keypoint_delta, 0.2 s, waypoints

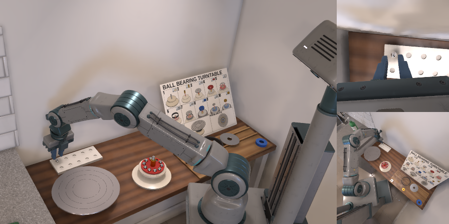R -355 1006 1165, -16 98 15, 70 0 72, 21. Base. Camera 1060, 6 54 84, 99 -10 0

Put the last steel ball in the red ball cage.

R499517503495500494505500504 B500500500
